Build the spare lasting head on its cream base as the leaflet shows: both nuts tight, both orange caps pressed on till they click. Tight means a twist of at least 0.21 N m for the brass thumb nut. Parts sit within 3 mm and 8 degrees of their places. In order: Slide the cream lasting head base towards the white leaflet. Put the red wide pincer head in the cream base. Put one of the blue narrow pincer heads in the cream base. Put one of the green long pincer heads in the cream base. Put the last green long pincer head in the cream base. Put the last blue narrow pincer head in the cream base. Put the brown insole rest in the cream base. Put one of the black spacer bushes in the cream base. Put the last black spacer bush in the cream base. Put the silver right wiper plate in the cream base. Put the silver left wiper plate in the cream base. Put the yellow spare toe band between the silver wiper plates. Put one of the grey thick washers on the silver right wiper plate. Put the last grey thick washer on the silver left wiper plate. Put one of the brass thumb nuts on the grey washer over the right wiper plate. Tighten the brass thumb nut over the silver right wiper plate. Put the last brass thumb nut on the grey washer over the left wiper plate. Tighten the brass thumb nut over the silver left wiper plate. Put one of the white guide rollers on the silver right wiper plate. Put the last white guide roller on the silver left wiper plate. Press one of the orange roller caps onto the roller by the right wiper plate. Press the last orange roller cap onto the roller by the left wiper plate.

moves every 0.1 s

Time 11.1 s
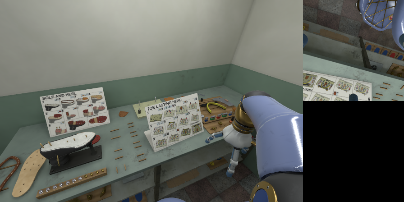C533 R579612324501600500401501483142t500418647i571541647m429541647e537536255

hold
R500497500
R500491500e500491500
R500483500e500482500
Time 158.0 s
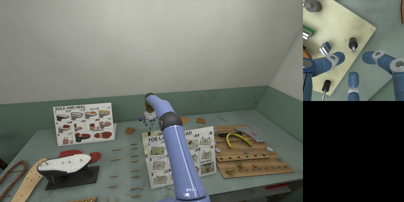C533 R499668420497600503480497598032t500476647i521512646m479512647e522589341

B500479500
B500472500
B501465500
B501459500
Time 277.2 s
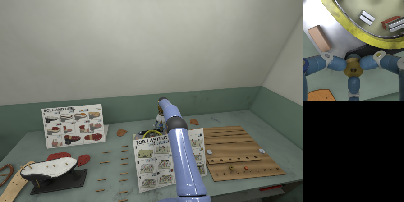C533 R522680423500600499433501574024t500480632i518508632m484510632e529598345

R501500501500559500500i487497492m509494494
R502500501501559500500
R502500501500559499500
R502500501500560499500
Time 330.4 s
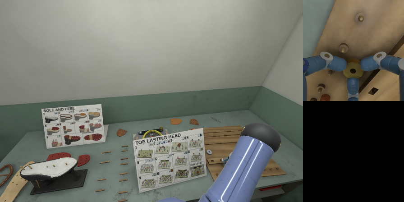C533 R630697353500600500491500600024t500480631i517509631m482510631e587577314

Rt500505498i492497496
hold
R500498500
R500491500
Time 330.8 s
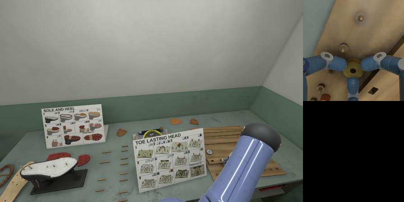C533 R630696353500600500491500600024t500480632i517510631m482510632e587577314

R500481500500499500500t500503499i495498498m506498497
R499469501
R496459503500498500500
R492451506500495501500t500503498i495497497
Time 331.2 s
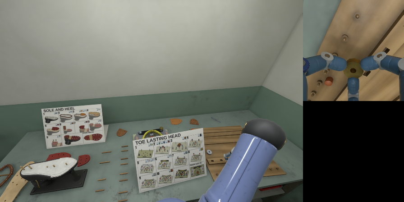C533 R629683353500600500488500599024t500480632i517510632m482510632e583570311

R489448509500492501500t500504497i494497496m507497496
R486448512500490500500i493497496
R483450515499488500500t500505497i492497495m508496495
R480452517499487500500
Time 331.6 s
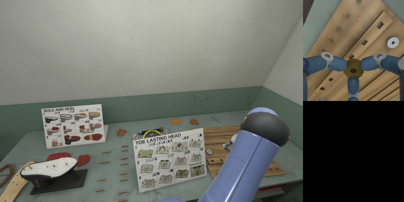C533 R623661359500600500474500596024t500480631i517510632m482510632e575560307

R478453519500485501500
R476455520500483501500
R474456521500482501500
R471459523500481500500
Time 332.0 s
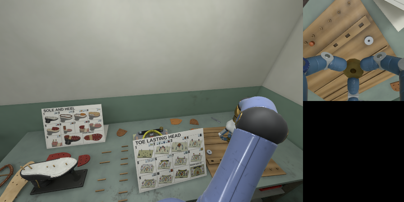C533 R613643367500600501451499587024t500480631i517510632m482510632e568554304

R467462523500479500500
R464468523499477500500
R460473524499474501500
R457481524500473501500
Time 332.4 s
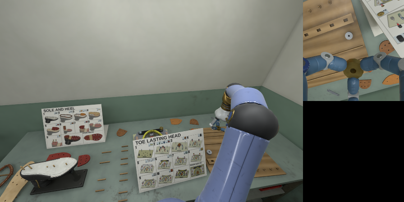C533 R597630377500600500424500565024t500480631i517510632m482510632e562552305

R455487522500473501500
R454495520500473500500
R453502519500472500500
R453508517500473501500
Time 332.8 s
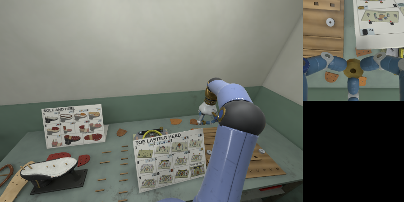C533 R580628384500600500407501536024t500480631i517510632m482510632e557551308

R453512516500473501500
R452516515501472500500
R451519515501472500500
R452521514500473501500
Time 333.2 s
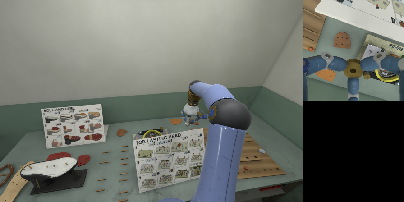C533 R558636392500600500400500492024t500480631i517510632m482510632e553553312

R452522514500473501500
R452521514500473500500
R451521514501472500500
R451521514501472501500
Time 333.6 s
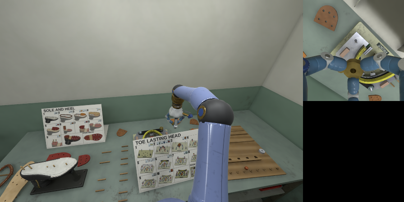C533 R538645397500600499412500453024t500480631i517510632m482510632e549558320

R452521514500473501500
R452521514500473500500
R452522514501473500500
R451522514501473501500
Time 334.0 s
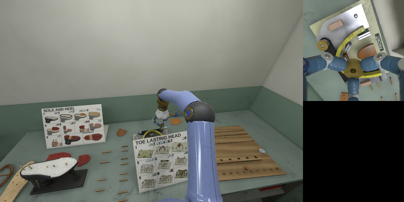C533 R518654403500600499437500423024t500480631i517510631m482510632e542567329

R452521514501473501500
R454521514501473501500
R455521514501474500500i493497497m509497495
R457521513501476500500
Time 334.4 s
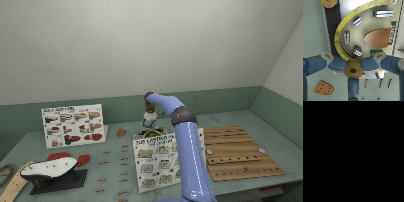C533 R498663409501600499470499405024t500480631i517510632m482510632e532578337

R458522512501477500500
R463522511501479501500
R467523510501481501500
R476521508501486501500
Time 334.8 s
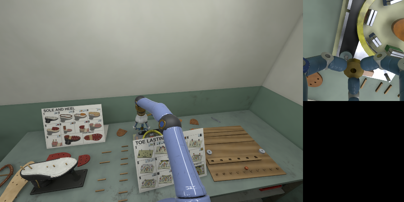C533 R483673413500600499499499400024t500481631i517510632m483511632e521593343

R485518505501492500500
R493510502501496500500
hold
hold
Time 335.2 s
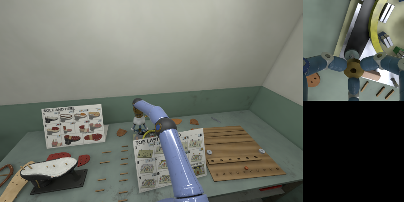C533 R481676414500600500504500400024t500481631i517510632m483511632e517598344

hold
R501500500i492497496
hold
R501500500501500500500
R500500501503500500500
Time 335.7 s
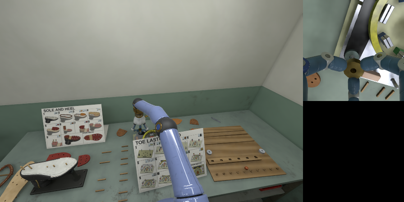C533 R481676414500600501504501400024t500481631i517510632m483511632e518598343

R500500502504500501500
R500500501504500501500
R501501501503500501500
R501503500
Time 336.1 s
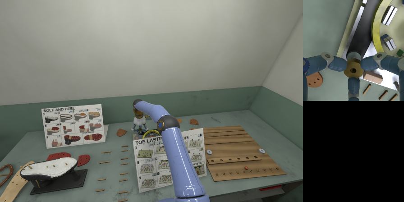C533 R481677415499600506504506400024t500481631i517510632m483511632e520594343

R500504500501501500500
R500505500
R500505500
R500505500
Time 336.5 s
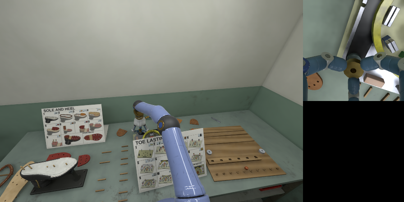C533 R481679415499600507504507400024t500481631i517510632m483511632e520595343

R500505500
R500505500
R500504500
R500499500
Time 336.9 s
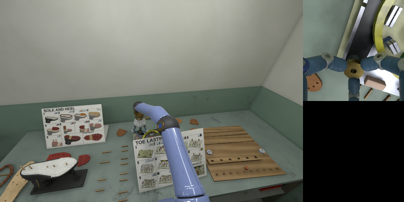C533 R481680416499600507504507400024t500481631i517510632m483511632e520595343

hold
hold
Rt500503499i492497495m509495494
hold
hold
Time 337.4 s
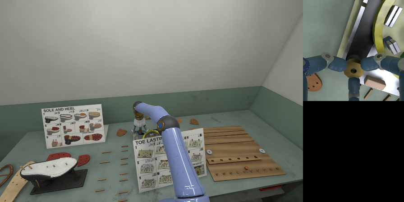C533 R481680415499600507504507400024t500481631i517510632m483511632e520595343

R501500500500522500500
R501500500500545500500t500504498i490496494m510494493
R500500500499556500500
R500500500499557500500t500505498
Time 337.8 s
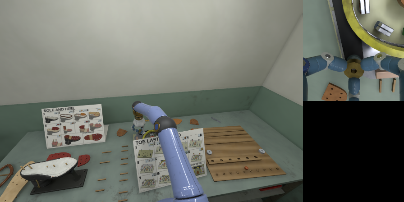C533 R481680415503600506445506416024t500481631i517510632m483511632e516595343

R500500500500558499500
R500500501500557499500
R501500501499557500500t500504498i489496493m510493493
R501500501500558500500
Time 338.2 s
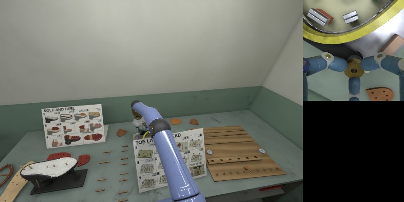C533 R481680415506600501402506483024t500481631i518510632m483512632e511599342

R501500501500557499500
R501500501500557499500
R501500502500557500500
R501500502500558500500
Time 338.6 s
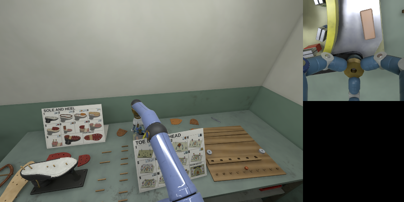C533 R481680415506600496420507560024t500481631i518510632m483511632e507605343

R501500501500558500500
R502500501500558500500
R502500501500558500500
R502500501500557500500
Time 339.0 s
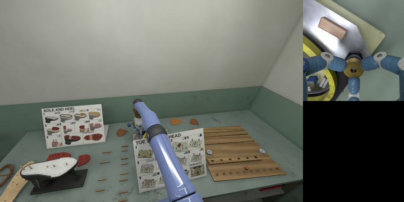C533 R481680415502600494480506598024t500480631i518510632m483511632e507608343

R502500501500557500500
R502500501500558500500
R502500501500558500500
R502500501500558499500
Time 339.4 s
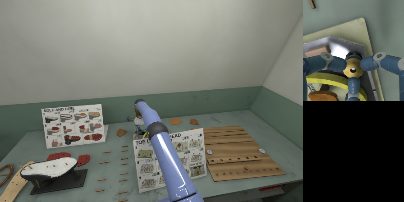C533 R480680415496600494558507581024t500480631i517510632m483510632e508604343

R503500500500558499500
R502500500500557500500
R502500500500558500500
R502500500500558499500e497486495
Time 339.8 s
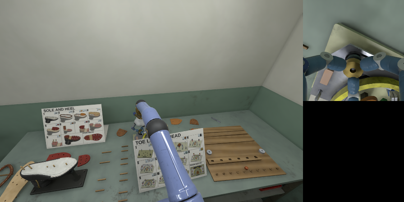C533 R481680415493600499600507502024t500480631i517510632m483510632e507597341

R502500500500558499500
R502500499500557499500
R502500499500558499500
R501500500500554499500
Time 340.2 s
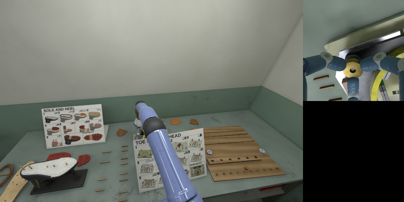C533 R481680415495600505569507428024t500480631i516510632m482510632e504593338

R501500500500534500500
R501500500500513500500
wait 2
Rt500504499i493497496m508496495
Rt500501500i498499499m503498499
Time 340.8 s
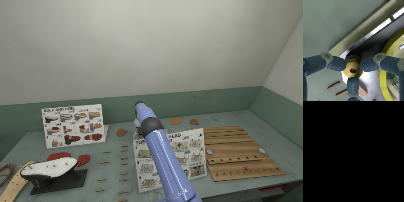C533 R481680415496600506553507415024t500480631i516510631m482510632e502592337

Rt500499500i501500500m499500500
Rt500498500i501501500m499501500
Rt500498500i502501500m499501500
Rt500497500i502502500m499501500
Rt500496500i503502500m497502500
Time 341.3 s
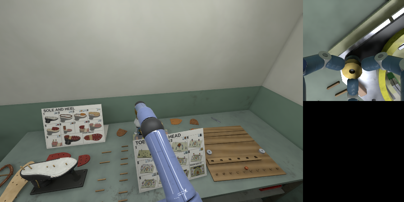C533 R481681415496600506553507416029t500477631i518511632m479511632e502592337

Rt500497500m497502499
Ri503501500m498502499
Rm499501500
R500500500499500500500t500499501i502501501
R499500500497500498500i502501501
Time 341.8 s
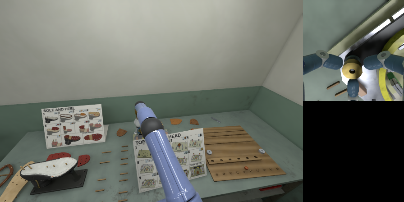C533 R481681415496600505553507416035t500474632i521513632m477513632e502592337

R499500500495496496500
R499500500496477496500
R500500500498456498500
R501500500499444500500
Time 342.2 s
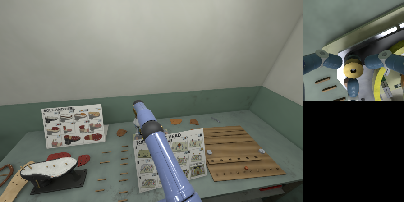C533 R481680415500600500577500436037t500474632i523513633m477513632e503599339

R500500499500442501500
R500500500500442501500
R500499500500442501500
R500500500500442500500
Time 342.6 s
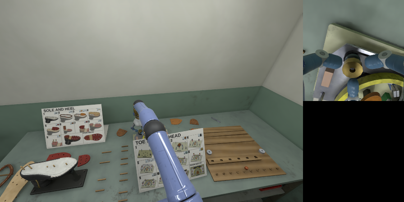C533 R481681415500600500600500504037t500474632i523513633m477513632e505599340

R500500500500441500500
R500500499500442501500
R500500499500442501500
R501499500500441501500
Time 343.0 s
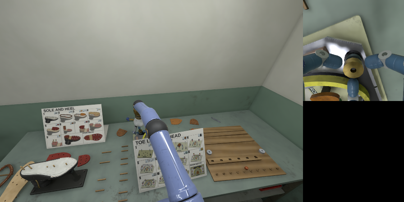C533 R481681415500600500564500577037t500474632i523513633m477513632e507598341

R501499500500442500500
R500500500500442500500
R500500500500443501500
R500500500500442501500
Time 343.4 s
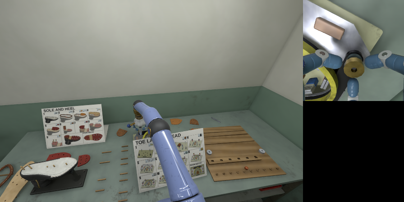C533 R481681415500600500476500597037t500474632i523513633m477513632e510598342

R500499500500441500500
R500499500500441500500
R500500500500442501500
R500500499500442501500
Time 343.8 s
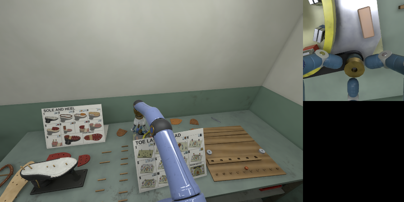C533 R481681415500600500411500546037t500474632i523513633m477513632e512598342

R500500499500442500500
R500500499500441500500
R500500500500442500500
R500499501500442501500
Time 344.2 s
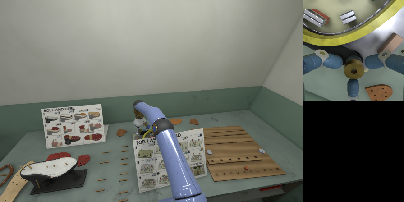C533 R481681415500600500406500465037t500474632i523513633m477513632e515599343

R500499500500442501500
R500500499500441500500
R500500499501442500500
R500500500500442501500
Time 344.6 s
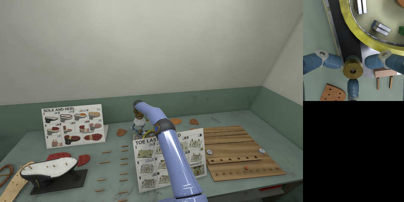C533 R481681415500600500463500407037t500474632i523513633m477513632e516600344

R500500500500445501500
R500500501500464500500
hold
hold
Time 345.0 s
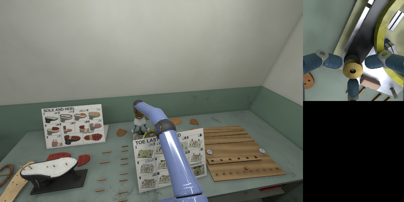C533 R481681415500600499514499401037t500474632i523513633m477513632e517602344

Rt500503500i498498500m502499500
Rt500509500i493496500m507497500
Rt500503500i497498500m503499500
Rt500502499i496498498m503499499
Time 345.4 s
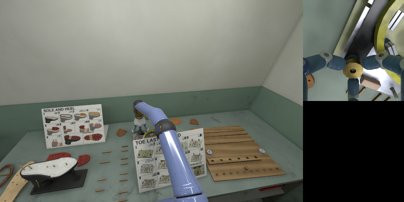C533 R481681415500600500514500401028t500479633i519511633m480511633e517602344

Rt500503497i495497496m506497496
Rt500505497i493496495m508495495
Rt500502498i497498498m504498497
Rt500502499m505497498
Ri497498498m505497497
Rt500503499
hold
